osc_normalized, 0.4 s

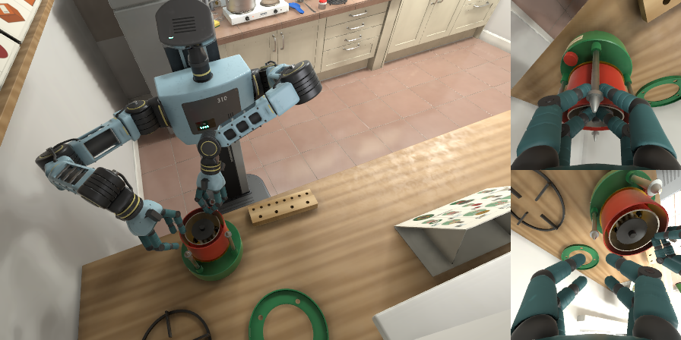R 512 -228 1025, 24 34 -91, -82 58 0, 26, tips 18 -21 131, 19 21 131, -19 21 131, -19 -21 131. L 392 -117 917, 33 -28 -90, 63 78 -1, 6, tips 19 10 131, 19 -12 131, -19 -5 130, -19 6 130. Base. Camera 880 -77 1650, -61 15 -78, 35 93 -9

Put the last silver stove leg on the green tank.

[0.000, 0.000, 0.000, 0.000, 0.000, 0.000, 0.53, 0.000, 0.000, 0.000, 0.000, 0.000, 0.000, 0.000, 0.000, 0.000, 0.000, 0.000, 0.000, 0.000, 0.000, 0.000, 0.000, 0.000, 0.000, 0.88, 0.000, 0.072, 0.025, 0.006, -0.104, 0.038, 0.000, -0.090, 0.039, 0.000, 0.091, 0.039, 0.000, 0.000, 0.000]
